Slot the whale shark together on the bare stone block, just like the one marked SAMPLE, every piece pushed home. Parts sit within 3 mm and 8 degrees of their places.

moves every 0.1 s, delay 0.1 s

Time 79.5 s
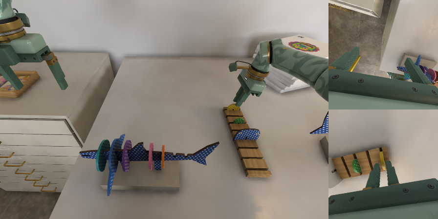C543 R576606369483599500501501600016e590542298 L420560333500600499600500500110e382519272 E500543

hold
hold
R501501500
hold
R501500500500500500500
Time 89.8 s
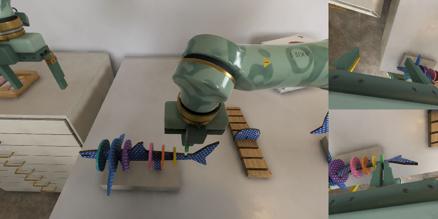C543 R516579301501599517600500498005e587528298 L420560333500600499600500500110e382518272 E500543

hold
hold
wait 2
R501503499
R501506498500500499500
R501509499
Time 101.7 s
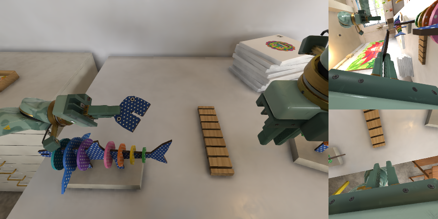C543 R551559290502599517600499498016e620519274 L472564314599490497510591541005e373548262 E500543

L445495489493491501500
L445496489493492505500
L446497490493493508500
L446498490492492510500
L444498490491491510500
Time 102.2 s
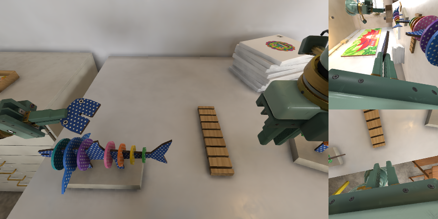C543 R551559290502599517600499498016e620519274 L444561309599495514501595530005e364542237 E500543

L444496490492488503500
L444494491493486496500
L444495491493486496500
L444498491491487499500
L448508490489488496500e503497479
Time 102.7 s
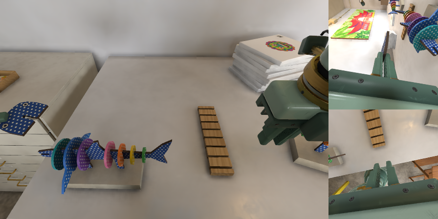C543 R551559290502599517600499498016e620519274 L415559304594502535492599515005e363536216 E500543

L455520491489489492500e502501488
L470537494492493492500e499505504
L488550497e497508517
L501554500
L505553500
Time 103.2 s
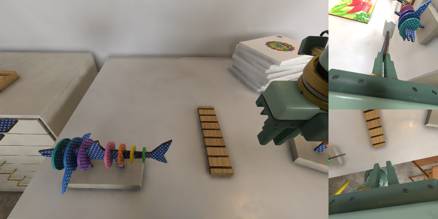C543 R551560290502599517600498498016e620519274 L396573301588500548500600500005e364537213 E500543

L505543500
L503532499
L502517499
hold
hold
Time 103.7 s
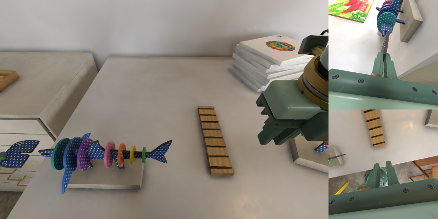C543 R551559290502599517600498498016e620519274 L398592300588500548500600500005e363541224 E500543

L500499500
L501499500
L506498501
L511497501500500499500
L513498500
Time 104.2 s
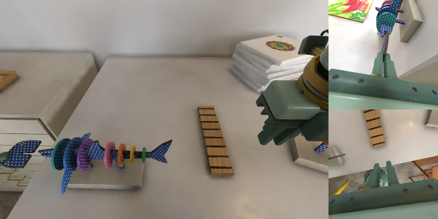C543 R551559290502599517600498498016e620519274 L399592301588500548500600500005e363541223 E500543

L513499499
L512500499
L511500500
L511500500
L513500499
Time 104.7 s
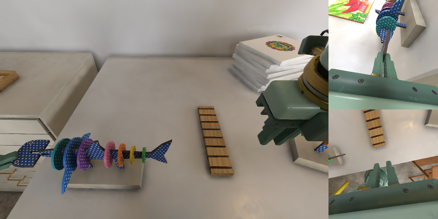C543 R551559290502599517600498498016e620519274 L406592301587500548501600500005e363541223 E500543

L514499499
L513499499
L513499499
L514499500
L514500500
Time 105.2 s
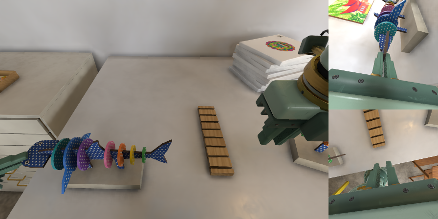C543 R551559290502599517600498498016e620519274 L413592301587500549501600500005e363541222 E500543

L514500499
L511500499
L507499499
L504499500
hold
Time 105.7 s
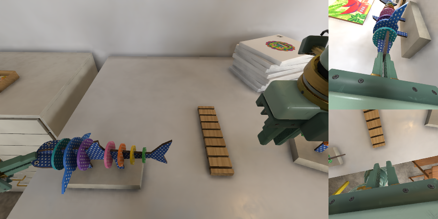C543 R551559290502599517600498498016e620519274 L418592300587500549501600500005e363541223 E500543

hold
hold
L501500500500500500519
hold
hold
hold
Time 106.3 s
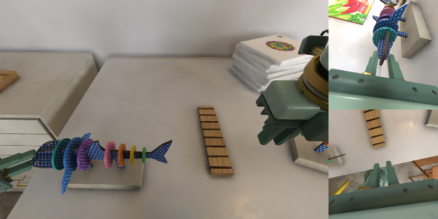C543 R551559290502599517600498498016e620519274 L418592301587500549501600500024e363541223 E500543

L491499499
L475498500
L465489500500500500510
L464474500
L472465500500500500511
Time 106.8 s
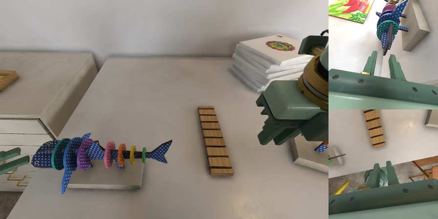C543 R551559290502599517600498498016e620519274 L408589301587500549501600499034e363540221 E500543

L482466500e501496481
L490476500
L496488500
hold
hold
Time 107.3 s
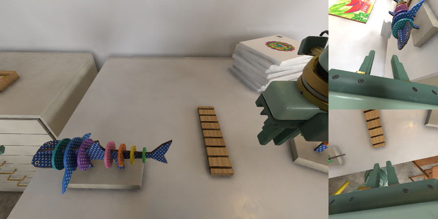C543 R551560290502599517600498498016e620519274 L401577301587500548500600499040e364538214 E500543

hold
hold
hold
hold
hold
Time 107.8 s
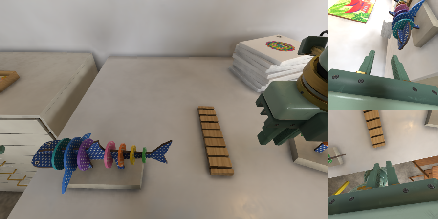C543 R551560290502599517600498498016e620519274 L401577301587500548501600499040e364538214 E500543

hold
hold
hold
hold
hold
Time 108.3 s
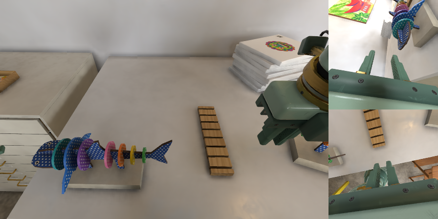C543 R551560290502599517600498498016e620519274 L401577301587500548501600499040e364538214 E500543

done
